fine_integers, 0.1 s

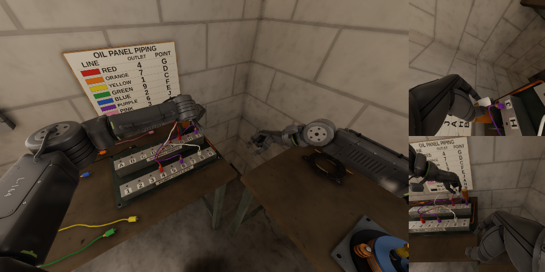R 501 -172 177, -22 65 -73, 97 22 -10, 17, tips 13 19 105, 13 60 105, 5 36 62, -8 34 56, -18 33 50. L 660 36 186, 37 23 -90, -80 58 -18, 4, tips 13 -28 104, 13 -52 106, 6 -37 57, -8 -35 50, -18 -34 45. Base. Head 0 42. Camera 138 -1 571, 74 0 -67, 0 -100 0
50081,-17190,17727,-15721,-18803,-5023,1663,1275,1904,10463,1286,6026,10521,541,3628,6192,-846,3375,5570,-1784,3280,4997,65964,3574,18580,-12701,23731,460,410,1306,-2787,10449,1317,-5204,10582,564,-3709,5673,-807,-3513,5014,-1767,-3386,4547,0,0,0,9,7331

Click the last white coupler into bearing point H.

50074,-17215,17718,-15720,-18801,-5020,1645,1273,1869,10470,1259,6037,10499,540,3609,6185,-848,3379,5565,-1805,3327,4934,68193,6325,16739,-11873,22341,2438,0,1304,-3632,10205,1416,-4256,10233,564,-3709,5525,-807,-3513,4915,-1766,-3386,4449,-8,-7,1,6,7332
